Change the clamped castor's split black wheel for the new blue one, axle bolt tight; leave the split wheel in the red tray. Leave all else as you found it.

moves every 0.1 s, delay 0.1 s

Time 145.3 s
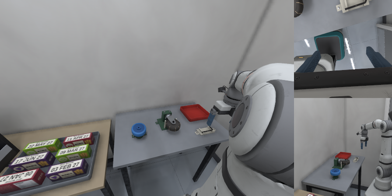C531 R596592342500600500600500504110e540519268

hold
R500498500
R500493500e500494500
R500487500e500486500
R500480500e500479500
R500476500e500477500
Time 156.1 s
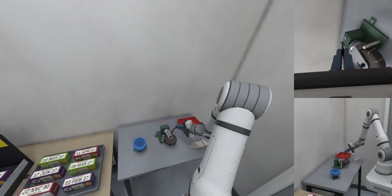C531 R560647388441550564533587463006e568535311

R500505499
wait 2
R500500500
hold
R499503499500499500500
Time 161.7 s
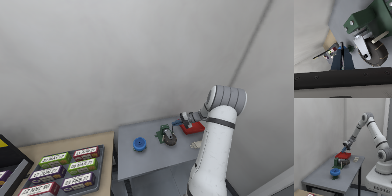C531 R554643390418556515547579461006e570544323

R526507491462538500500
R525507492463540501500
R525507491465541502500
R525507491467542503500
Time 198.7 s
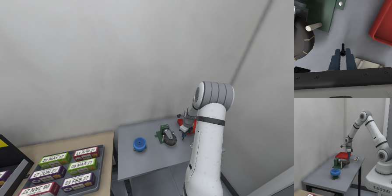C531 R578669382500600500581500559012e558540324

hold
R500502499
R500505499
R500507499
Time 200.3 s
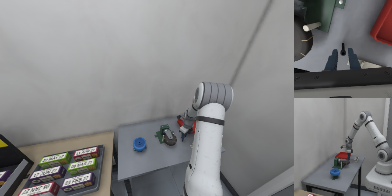C531 R578671382500600500580500559024e558541325

R494471498500502500540
R481472495500508500540
R466479492500514500540
R453486490500519500540
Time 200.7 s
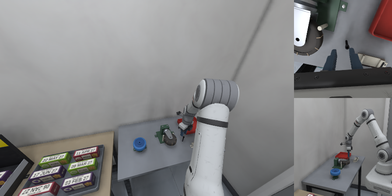C531 R573660381500600500585500553034e554536319

R447490488500521501540
R450494488500520501540
R459498491500516501540
R476503495500509501540
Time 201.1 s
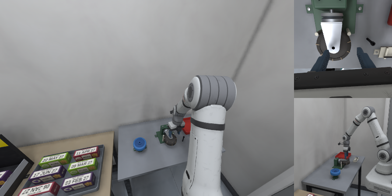C531 R553657376501600500596499528070e545531312

R491506498500504501536
R499504500
hold
hold
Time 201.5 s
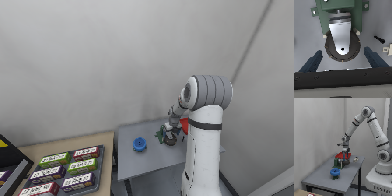C531 R548658376500600501598500522106e542531312

hold
R500506500500499500500
R499513500
R499523500
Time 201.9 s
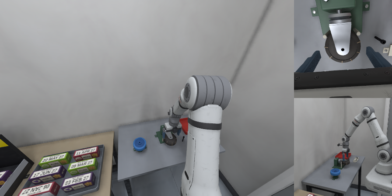C531 R548660376500600501597500523110e542531313

R500529500
R500526500499500500500
R500518500
R500508500
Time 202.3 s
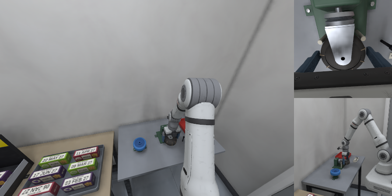C531 R548670376500600500597500523110e543535320

hold
hold
R500500500500500500460
R500500500500500500460
R500500500500500500460
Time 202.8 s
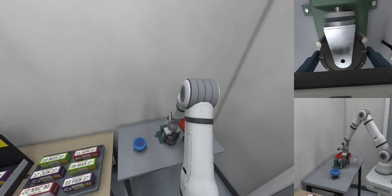C531 R548671376500600500597500523109e543537322

R500500500500500500460
R500500500500500500490
R500500500500500500490
R500500500500500500490
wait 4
R501500495
R502499490
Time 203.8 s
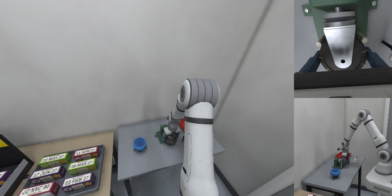C531 R548671376500600500597500523100e543537322

R505499480
R507499473
R508499467
R508497466
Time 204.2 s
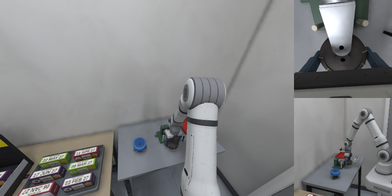C531 R550671367500600500597500523100e544534318

R507489469
R508479477
R517473493
R529474509
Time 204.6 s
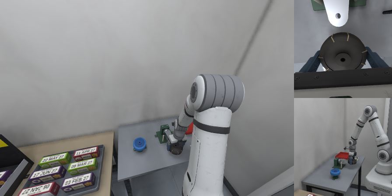C531 R554666356500600500597500523100e545529308

R542484523
R549494532
R548500538500500499500
R544500544
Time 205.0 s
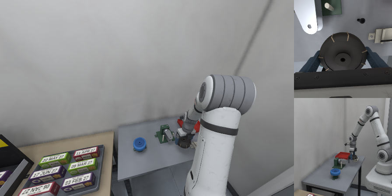C531 R571660366499600499597501523100e551529307

R539501549
R536501553
R533502555
R532502556
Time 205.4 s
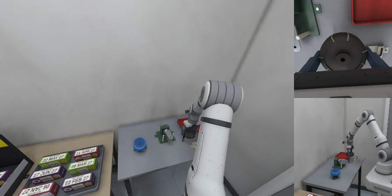C531 R587661385500600499597500523100e560538320

R531502556
R532501556501501500500
R532501556
R530503554
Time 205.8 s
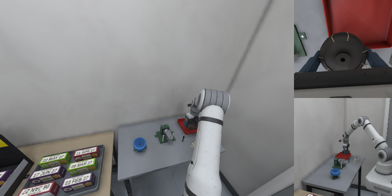C531 R600662408500600499598501522100e567552334

R524510545
R517516532
R509517516
R503514505
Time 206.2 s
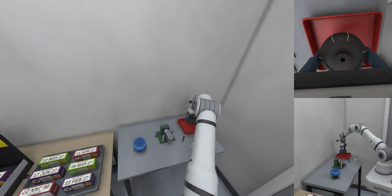C531 R609667424500600499598500522100e574571345

R500507500
hold
hold
R500503500
R500509500
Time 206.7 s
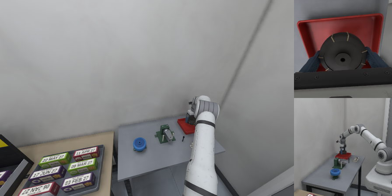C531 R610670425500600500598500522100e574574347

R500518500
R500524499
R500524499
R500519499
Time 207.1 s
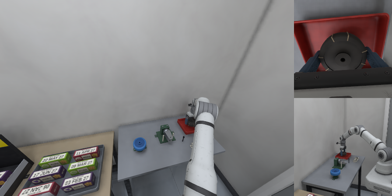C531 R610676425500600500598500522100e575578348

R500511500
R500506500501500500510
hold
hold
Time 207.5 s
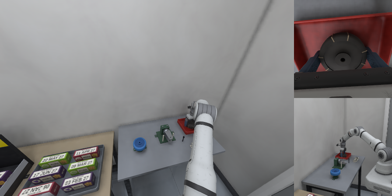C531 R610682425500600500598500522100e576580349

hold
hold
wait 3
R500491500
R500480500
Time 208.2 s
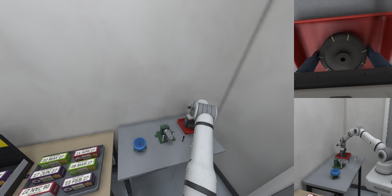C531 R610682425500600501598500522110e576580349

R500461499
R498449498
R491446495
R481454491
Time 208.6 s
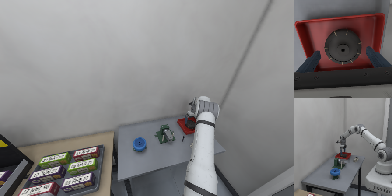C531 R610669425500600501598500522110e574573346

R469467485
R458479480
R448490475
R442497472
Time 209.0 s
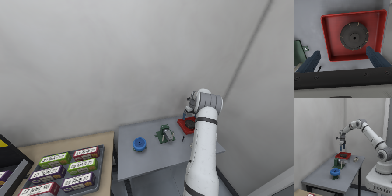C531 R598654419500600501598500522110e567558339

R440500470499500500500
R440500470
R440500471
R439500471
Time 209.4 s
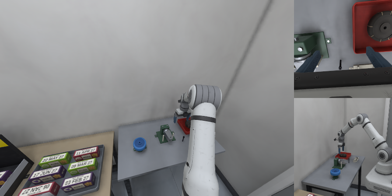C531 R574654408501600501598499522110e554545331

R439500471
R440500471
R440500471
R440500471
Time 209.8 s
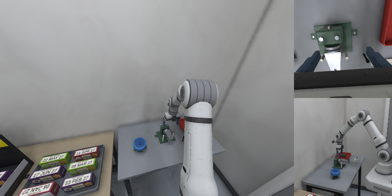C531 R549654396501600501598499522110e542537322

R440499470
R440500471
R440500471500499501500
R439500472
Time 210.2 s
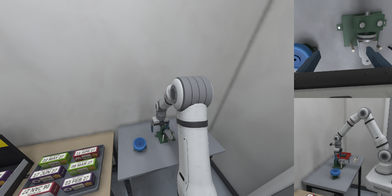C531 R524654384501600501598499522110e532532315

R439500471
R441501472
R450507476
R463513482499500500500
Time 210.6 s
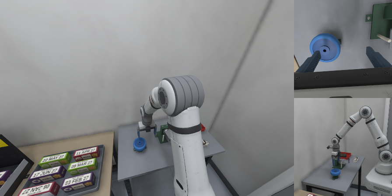C531 R499654372501600501597499523110e522530308

R479516491
R492515498
R499509500
hold
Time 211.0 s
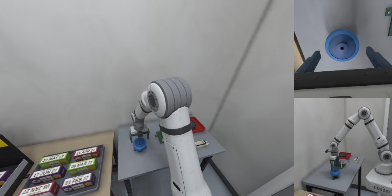C531 R489660367501600500597499523110e516532310

hold
R500502500
R499505500
R499512500
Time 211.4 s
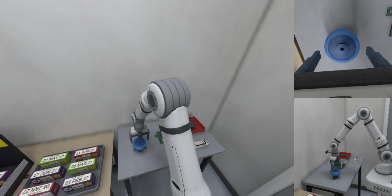C531 R489661367501600500597499523110e516533311

R498518499500500501500
R499524499
R500526500
R500521500
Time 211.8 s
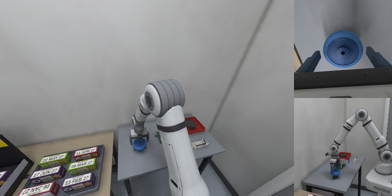C531 R489668367500600500597500523110e514536315

R500513500
hold
R500501500
R500500500
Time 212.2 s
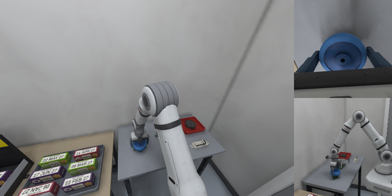C531 R489674367500600500597500523110e512539319

R500500500500500500460
R500500500500500500460
R500500500500500500460
R500500500500500500460
R500500500500500500460
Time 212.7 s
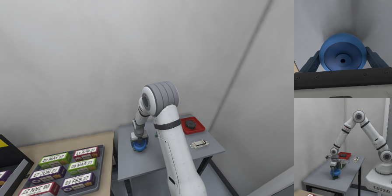C531 R489674367500600500597500523100e512539319

R500500500500500500490
R500500500500500500490
R500500500500499500490
hold
R500500500500500500500
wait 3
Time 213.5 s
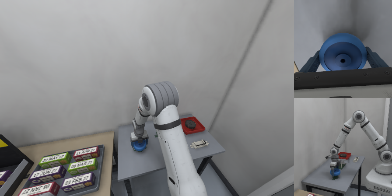C531 R489674367500600500597500523100e512539319

R500495500
R501489499
R505481498
R512478495
R531486489
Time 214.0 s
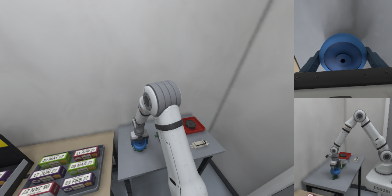C531 R489670367500600500597500523100e514536316

R549497482
R560504478
R562504477
R562505477
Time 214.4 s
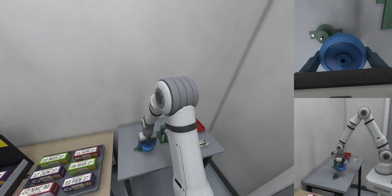C531 R506668361499600500597501523100e523531311

R562505478
R561505479
R559505482
R554505492
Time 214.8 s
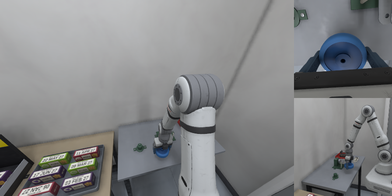C531 R531670352499600500597501523100e535529308

R548504503
R533503517
R517501525
R506500524
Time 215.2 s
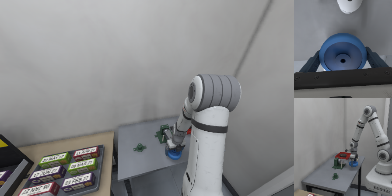C531 R550672352499600500597501523100e544530310

R502500516
R501499507
hold
hold
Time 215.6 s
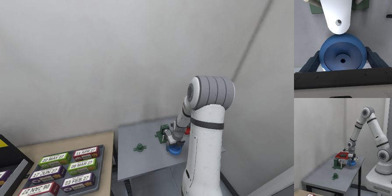C531 R552672359500600500597500523100e545532313

hold
R499499501
R499499503
R499499504
R499500505
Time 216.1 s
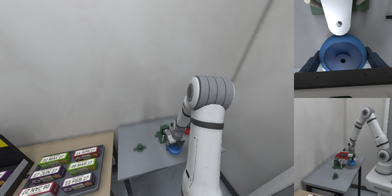C531 R552672359500600500597500523100e545532314

R498500505
R498499506
R499499506
R499499506
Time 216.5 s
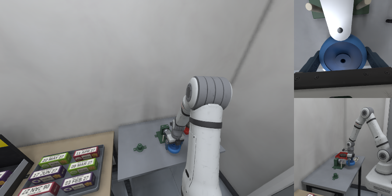C531 R551672361500600500597500523100e545532315

R499499505
R498499505
R499499506
R499499506
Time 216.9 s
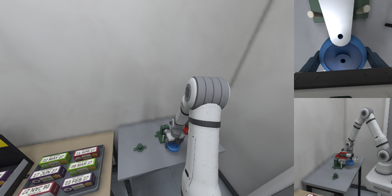C531 R551672364500600500597500523100e545533316

R499499506
R498499505
R498499506
R498499506
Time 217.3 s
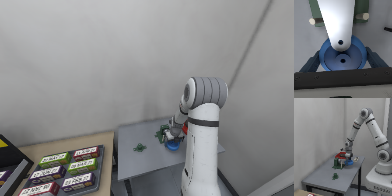C531 R550672366500600500597500523100e544534317

R499499506
R499499505
R499499505
R499499506
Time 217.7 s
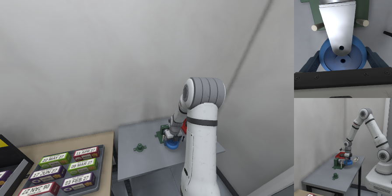C531 R550672369500600500597500523100e544534318

R499499506
R498500506
R498500506
R499499506
